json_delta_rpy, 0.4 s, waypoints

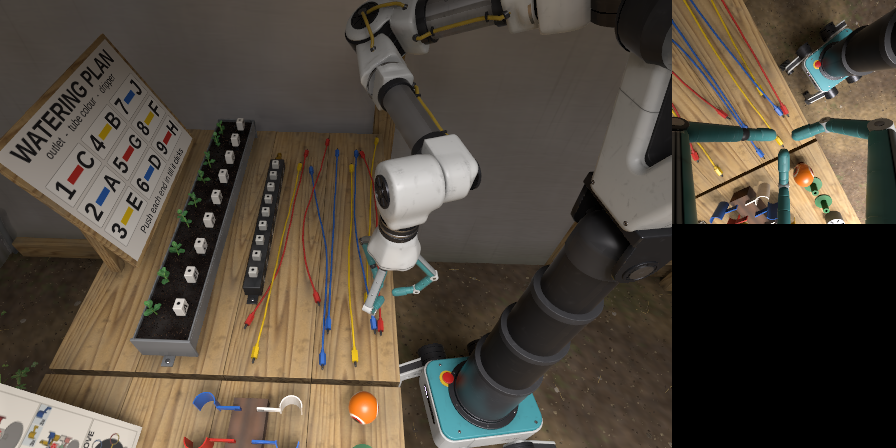R 336 -41 123, 1 2 -100, -38 92 2, 23, tips 0 -18 168, 16 9 167, -16 9 167. Base. Camera 473 331 786, -8 -65 -76, -99 11 1

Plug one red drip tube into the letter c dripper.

{"arm": {"position": {"x": -0.9, "y": -4.8, "z": 0.1}, "rotation": {"roll": -1.1, "pitch": 0.4, "yaw": -0.5}, "thumb": {"thumb_x": 0.0, "thumb_y": -0.7, "thumb_z": -0.3}, "index": {"index_x": -0.1, "index_y": 0.5, "index_z": 0.1}, "middle": {"middle_x": 0.0, "middle_y": 0.5, "middle_z": 0.1}}, "base": {"forward": 0.0, "left": 0.4, "turn_left": 0.0}}
